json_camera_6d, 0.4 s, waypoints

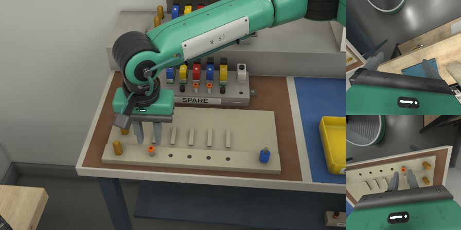R -50 48 762, 5 70 72, -99 -4 12, 26. L -223 202 400, 5 69 72, -66 56 -50, 110. Base. Camera 636, -5 -69 -72
{"right": {"position": [-0.050, 0.048, 0.762], "rotation": [-0.113, 0.716, -0.689, -0.992, -0.045, 0.116], "gripper": 0.026}, "left": {"position": [-0.223, 0.202, 0.400], "rotation": [0.748, 0.448, -0.489, -0.661, 0.562, -0.496], "gripper": 0.110}, "base": [0.000, 0.000, 0.000]}

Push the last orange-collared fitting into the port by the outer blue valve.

{"right": {"position": [-0.047, 0.076, 0.794], "rotation": [-0.113, 0.716, -0.689, -0.992, -0.044, 0.117], "gripper": 0.026}, "left": {"position": [-0.223, 0.202, 0.400], "rotation": [0.748, 0.449, -0.488, -0.661, 0.561, -0.497], "gripper": 0.110}, "base": [0.000, 0.000, 0.000]}
